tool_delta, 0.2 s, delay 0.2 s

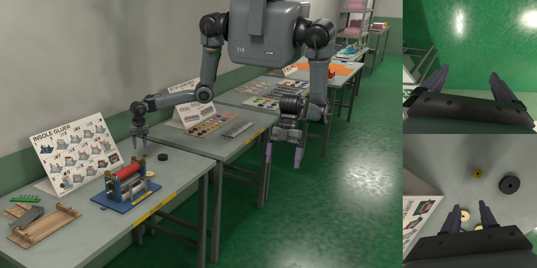R -312 807 1768, 0 100 0, 95 0 32, 42. L 302 580 1155, -11 94 -33, 83 -9 -55, 94. Base. Camera 908, 1 38 92, 100 -2 0

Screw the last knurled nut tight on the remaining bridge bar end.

R559533532500500444500 L500500500
